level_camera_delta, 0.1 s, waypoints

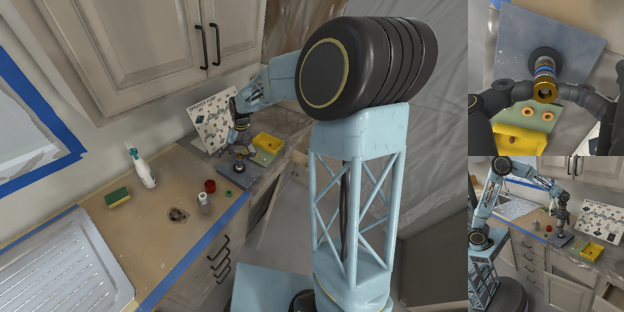R 28 597 609, 0 100 0, -91 0 41, 24, tips 0 -26 158, 30 99 175, 0 22 160, -30 95 176. Base. Head 10 44. Camera 1640, 0 70 72, 100 0 0

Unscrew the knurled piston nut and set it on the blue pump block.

R501499500500433500486t500522488i500500500m500466478r500500500 B499500500
